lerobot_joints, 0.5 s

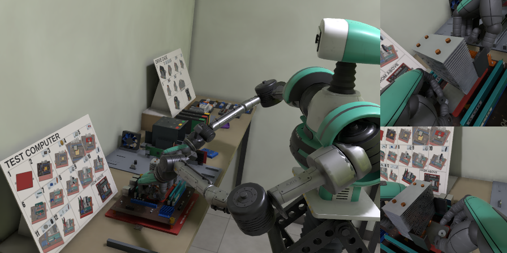R joints 47 72 -74 109 44 -17 80, 489 -196 895, 11 64 -76, 99 -14 2, 11, tips 15 29 124, 15 65 126, 7 44 74, -10 41 66, -22 40 59. L joints 58 16 -74 77 52 -48 19, 516 -95 864, -7 -13 -99, -74 68 -3, 3, tips 17 -35 106, 18 -61 108, 6 -43 74, -10 -40 66, -21 -39 60. Torso joints 320. Base. Camera 434 1057 1565, -1 -94 -35, -99 -3 10
{"right_j1.pos": 47.2, "right_j2.pos": 71.5, "right_j3.pos": -74.0, "right_j4.pos": 109.1, "right_j5.pos": 44.3, "right_j6.pos": -16.9, "right_j7.pos": 80.1, "right_grip.pos": 11, "right_thumb_x.pos": 15.0, "right_thumb_y.pos": 28.9, "right_thumb_z.pos": 123.9, "right_index_x.pos": 15.2, "right_index_y.pos": 65.3, "right_index_z.pos": 125.5, "right_middle_x.pos": 6.5, "right_middle_y.pos": 43.8, "right_middle_z.pos": 73.9, "right_ring_x.pos": -9.6, "right_ring_y.pos": 40.5, "right_ring_z.pos": 65.6, "right_little_x.pos": -21.7, "right_little_y.pos": 39.6, "right_little_z.pos": 59.0, "left_j1.pos": 57.8, "left_j2.pos": 15.6, "left_j3.pos": -73.5, "left_j4.pos": 77.2, "left_j5.pos": 51.9, "left_j6.pos": -48.2, "left_j7.pos": 19.0, "left_grip.pos": 3, "left_thumb_x.pos": 17.5, "left_thumb_y.pos": -34.6, "left_thumb_z.pos": 105.8, "left_index_x.pos": 17.9, "left_index_y.pos": -61.5, "left_index_z.pos": 107.5, "left_middle_x.pos": 6.5, "left_middle_y.pos": -43.1, "left_middle_z.pos": 73.9, "left_ring_x.pos": -9.6, "left_ring_y.pos": -39.8, "left_ring_z.pos": 65.7, "left_little_x.pos": -21.3, "left_little_y.pos": -39.4, "left_little_z.pos": 59.6, "t1.pos": 319.8, "forward.pos": 0.0, "left.pos": 0.0, "turn_left.pos": 0.0}

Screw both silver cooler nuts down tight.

{"right_j1.pos": 47.3, "right_j2.pos": 71.5, "right_j3.pos": -74.0, "right_j4.pos": 109.1, "right_j5.pos": 44.4, "right_j6.pos": -16.9, "right_j7.pos": 80.1, "right_grip.pos": 11, "right_thumb_x.pos": 15.1, "right_thumb_y.pos": 28.1, "right_thumb_z.pos": 124.0, "right_index_x.pos": 15.1, "right_index_y.pos": 65.4, "right_index_z.pos": 125.5, "right_middle_x.pos": 6.5, "right_middle_y.pos": 43.8, "right_middle_z.pos": 74.1, "right_ring_x.pos": -9.6, "right_ring_y.pos": 40.5, "right_ring_z.pos": 65.0, "right_little_x.pos": -21.5, "right_little_y.pos": 39.7, "right_little_z.pos": 58.4, "left_j1.pos": 52.8, "left_j2.pos": 12.8, "left_j3.pos": -71.5, "left_j4.pos": 82.9, "left_j5.pos": 24.9, "left_j6.pos": -60.9, "left_j7.pos": 55.8, "left_grip.pos": 0, "left_thumb_x.pos": 20.4, "left_thumb_y.pos": -55.9, "left_thumb_z.pos": 92.5, "left_index_x.pos": 22.9, "left_index_y.pos": -38.6, "left_index_z.pos": 93.1, "left_middle_x.pos": 6.5, "left_middle_y.pos": -43.1, "left_middle_z.pos": 68.7, "left_ring_x.pos": -9.5, "left_ring_y.pos": -40.1, "left_ring_z.pos": 60.6, "left_little_x.pos": -20.5, "left_little_y.pos": -39.9, "left_little_z.pos": 55.0, "t1.pos": 319.8, "forward.pos": -0.2, "left.pos": 0.0, "turn_left.pos": 0.0}
